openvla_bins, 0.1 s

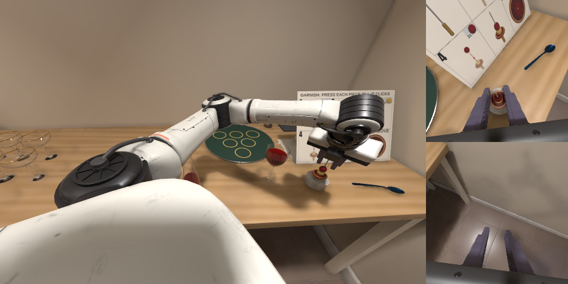R 506 286 -24, 39 69 62, 30 54 -79, 34. L 378 67 469, 41 45 79, 70 40 -59, 28. Base. Head 63 34. Camera 421, 0 -83 -56

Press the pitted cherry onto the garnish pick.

128 128 128 128 128 128 67 128 128 128 128 128 128 18 128 128 128 128 128
